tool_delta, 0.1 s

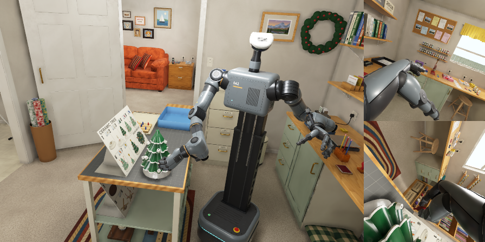R -72 703 1002, -75 45 48, -41 25 -88, 1, tips 16 33 124, 24 56 126, 6 45 65, -13 42 57. L 606 498 898, -75 46 -48, -43 22 88, 96, tips 17 13 122, 29 -106 123, 6 -107 125, -18 -107 121. Base. Camera 836, 2 41 91, 100 -5 0

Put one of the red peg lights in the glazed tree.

R513498510499501500499t502508498i499491497m500500500r500500500 L500501500500500500500 B500500500
